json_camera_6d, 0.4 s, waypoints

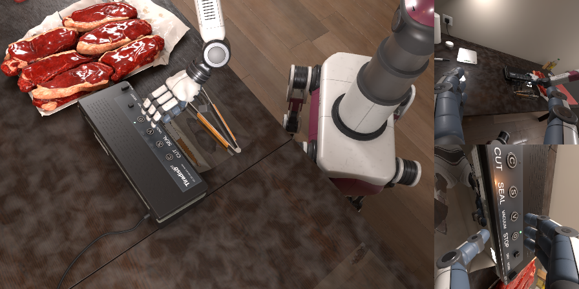R -152 -72 1143, -65 67 36, -48 1 -88, 55, tips 0 -37 145, 23 36 147, 0 36 147, -23 36 147. L 533 -46 780, -94 31 10, -31 -95 3, 126, tips 0 76 145, 23 -74 147, 0 -74 147, -23 -74 147. Camera 1088, 7 -45 -89
{"right": {"position": [-0.152, -0.072, 1.143], "rotation": [0.593, 0.740, -0.317, -0.480, 0.009, -0.877], "gripper": 0.055, "thumb": [0.000, -0.037, 0.145], "index": [0.023, 0.036, 0.147], "middle": [0.000, 0.036, 0.147], "ring": [-0.023, 0.036, 0.147]}, "left": {"position": [0.533, -0.046, 0.780], "rotation": [-0.100, 0.003, -0.995, -0.313, -0.949, 0.028], "gripper": 0.126, "thumb": [0.000, 0.076, 0.145], "index": [0.023, -0.074, 0.147], "middle": [0.000, -0.074, 0.147], "ring": [-0.023, -0.074, 0.147]}}

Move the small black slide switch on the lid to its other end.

{"right": {"position": [-0.199, -0.096, 1.118], "rotation": [0.600, 0.736, -0.315, -0.607, 0.162, -0.778], "gripper": 0.055, "thumb": [0.000, -0.037, 0.145], "index": [0.023, 0.036, 0.147], "middle": [0.000, 0.036, 0.147], "ring": [-0.023, 0.036, 0.147]}, "left": {"position": [0.533, -0.048, 0.780], "rotation": [-0.099, 0.002, -0.995, -0.314, -0.949, 0.030], "gripper": 0.126, "thumb": [0.000, 0.076, 0.145], "index": [0.023, -0.074, 0.147], "middle": [0.000, -0.074, 0.147], "ring": [-0.023, -0.074, 0.147]}}
